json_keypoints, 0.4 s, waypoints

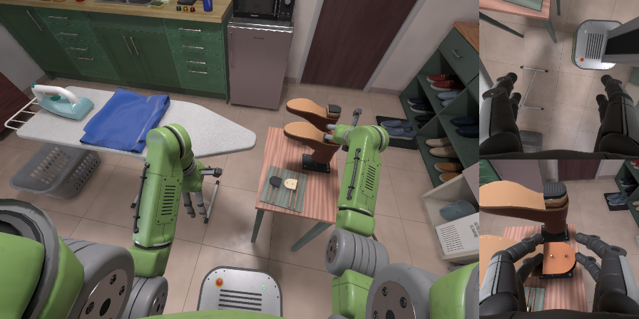R 665 -333 221, 73 -10 -68, -14 -99 -1, 49, tips 18 -33 147, 18 32 146, -18 33 146, -18 -34 146. L 362 151 226, 3 -13 -99, -100 -2 -3, 126, tips 18 74 147, 18 -74 147, -18 -74 147, -18 74 147. Base. Camera 103 6 808, 56 5 -83, 9 -100 0
{"right": {"points": [577.7, -321.9, 301.9, 669.9, -299.2, 220.8, 660.5, -367.5, 220.3], "thumb": [18.4, -32.7, 146.7], "index": [18.4, 32.3, 146.2], "middle": [-18.4, 33.3, 146.3], "ring": [-18.4, -33.5, 146.4]}, "left": {"points": [358.1, 166.4, 344.8, 288.5, 149.2, 224.0, 434.6, 152.4, 227.7], "thumb": [18.4, 74.0, 146.6], "index": [18.4, -74.1, 146.5], "middle": [-18.4, -74.1, 146.5], "ring": [-18.4, 74.1, 146.5]}, "base": [0.0, 0.0, 0.000]}

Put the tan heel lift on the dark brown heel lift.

{"right": {"points": [577.7, -321.9, 301.6, 671.7, -285.4, 220.6, 658.6, -381.2, 219.9], "thumb": [18.4, -47.2, 146.7], "index": [18.4, 46.7, 147.1], "middle": [-18.4, 36.6, 146.2], "ring": [-18.4, -35.5, 146.3]}, "left": {"points": [358.1, 166.4, 344.7, 288.6, 149.2, 223.9, 434.7, 152.4, 227.8]}}
